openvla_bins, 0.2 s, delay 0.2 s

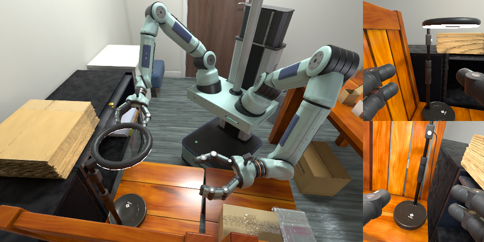R -241 14 864, -12 83 -55, -99 -16 -3, 88, tips 0 -60 177, 15 50 178, -15 50 178. L 72 184 621, -99 9 -11, -14 -69 71, 88, tips 0 60 177, 15 -50 178, -15 -50 178. Camera 1372, 1 -76 -65

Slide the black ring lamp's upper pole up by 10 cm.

125 165 120 135 136 125 107 128 133 128 128 125 128 128 125 128 97 134 129 125 131 133 108 128 124 128 128 128 128 128 128 128
